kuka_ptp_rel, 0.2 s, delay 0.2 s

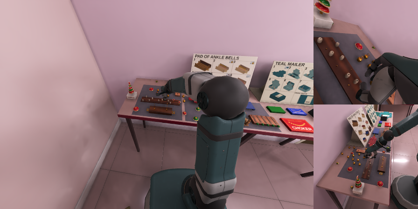R joints -11 18 108 13 0, 625 122 39, 7 1 -100, 98 19 7, 8, tips 18 30 106, 18 63 108, 7 43 74. Torso joints 476. Base. Camera 21 173 579, 70 0 -71, 0 -100 0

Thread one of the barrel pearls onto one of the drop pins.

PTP_REL {A1 0.04, A2 -0.02, A3 0.13, A4 -0.11, A5 -0.03}
GRIP(8.1)
